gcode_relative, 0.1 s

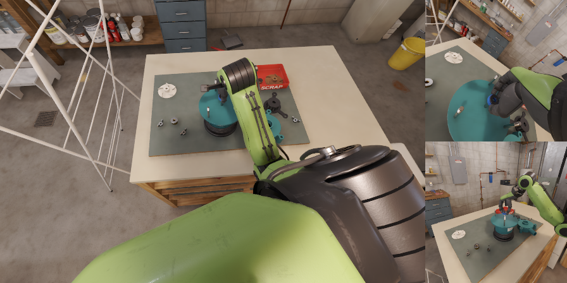R 496 -236 192, 3 -1 -100, 94 -33 3, 23, tips 15 28 124, 24 66 125, 6 65 125, -10 43 57. Base. Head -24 63. Camera 108 -26 694, 41 -18 -89, -40 -92 0

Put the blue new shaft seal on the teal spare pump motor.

G91 G1 X0.0 Y-0.2 Z-1.1 A0.0 B0.0 C0.3 S8.4
